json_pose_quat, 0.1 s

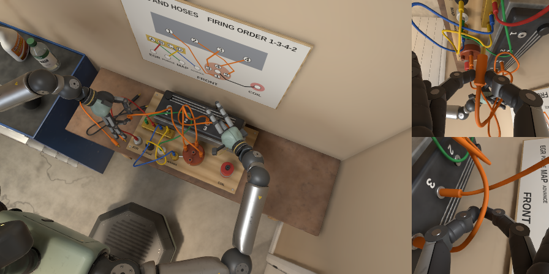R 690 -282 222, 51 79 -34, 19 29 94, 0, tips 0 -9 146, 23 103 129, 0 6 147, -23 100 132. L 565 24 277, 12 -63 -77, 99 5 11, 7, tips 0 13 143, 23 -87 142, 0 -11 146, -23 -78 145. Base. Camera 308 -400 1309, 27 11 -96, 38 -93 0
{"right": {"position": [0.690, -0.282, 0.222], "rotation": [0.161, 0.231, 0.786, 0.551], "gripper": 0.000, "thumb": [0.000, -0.009, 0.146], "index": [0.023, 0.103, 0.129], "middle": [0.000, 0.006, 0.147], "ring": [-0.023, 0.100, 0.132]}, "left": {"position": [0.565, 0.024, 0.277], "rotation": [0.281, 0.661, 0.668, -0.193], "gripper": 0.007, "thumb": [0.000, 0.013, 0.143], "index": [0.023, -0.087, 0.142], "middle": [0.000, -0.011, 0.146], "ring": [-0.023, -0.078, 0.145]}, "base": [0.000, 0.000, 0.000]}

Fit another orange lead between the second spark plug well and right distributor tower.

{"right": {"position": [0.689, -0.282, 0.225], "thumb": [0.000, -0.004, 0.143], "index": [0.023, 0.099, 0.132], "middle": [0.000, -0.003, 0.143], "ring": [-0.023, 0.099, 0.132]}, "left": {"position": [0.565, 0.024, 0.278], "gripper": 0.000, "thumb": [0.000, -0.022, 0.121], "index": [0.023, -0.089, 0.140], "middle": [0.000, 0.041, 0.090]}}
